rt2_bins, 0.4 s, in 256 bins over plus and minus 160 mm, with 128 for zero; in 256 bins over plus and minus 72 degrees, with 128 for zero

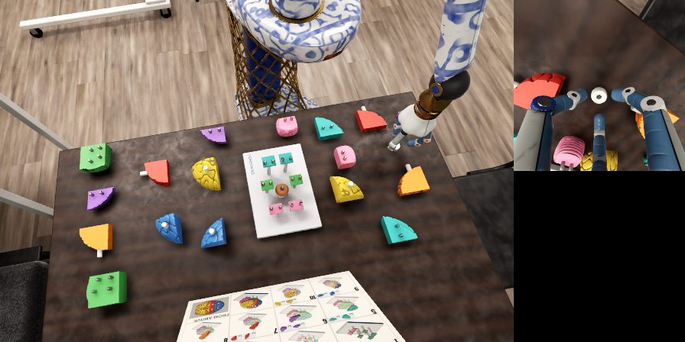R 512 120 790, 0 0 -100, 96 -27 0, 43, tips 0 -29 146, 26 14 146, -26 15 147. Base. Camera 718 -415 1566, -36 14 -92, 43 90 -3

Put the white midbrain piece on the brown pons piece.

0 128 126 111 128 128 128 165 128 125 128 131 129 128 126 129 128 128 128 128
